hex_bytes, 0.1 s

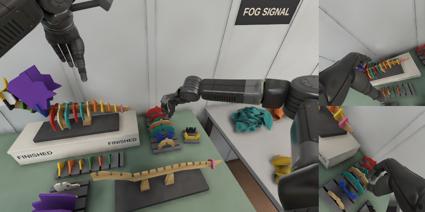R 46 445 541, -3 100 5, -51 -5 86, 13, tips 15 33 125, 24 61 126, 6 61 125, -10 40 66, -21 39 60. L -229 175 416, 0 100 0, 46 0 -89, 96, tips 15 12 123, 21 -106 124, 4 -106 125, -13 -107 122, -28 -104 102. Base. Head -27 35. Camera 1417, 1 59 80, 100 -1 0

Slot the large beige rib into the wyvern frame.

82589F87E7FD7F28E4DEA800800800800800800800800800800800800800800800800800800800800800000800800800800800800800800800800800800800800800800800800800800
